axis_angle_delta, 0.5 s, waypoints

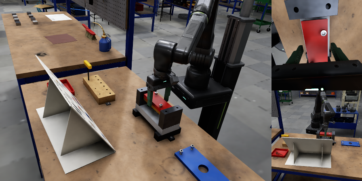R 475 267 122, 0 0 -100, 99 14 0, 76. Base. Camera 881 934 624, -35 -78 -51, -93 37 6

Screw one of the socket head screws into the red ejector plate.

position: 0.0 -0.1 2.4; rotation: 0.02 -0.01 1.00 16.8
base: 0.0 0.0 0.0
